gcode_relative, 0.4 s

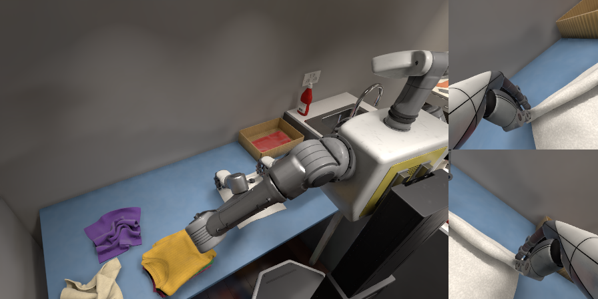R 520 59 60, 20 1 -98, 98 9 20, 0, tips 18 46 133, 25 62 136, 7 60 135, -11 55 132. L 509 284 59, 20 2 -98, -98 -8 -20, 0, tips 18 -47 132, 24 -63 135, 6 -62 135, -11 -58 132. Base. Camera -290 688 1081, 68 -33 -66, -40 -92 5

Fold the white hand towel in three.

T1 G91 G1 X-18.9 Y-2.2 Z-19.2 A0.7 B-2.4 C0.0 S0.0
T2 G91 G1 X-15.5 Y-1.5 Z-17.9 A0.5 B-2.7 C-0.5 S0.0
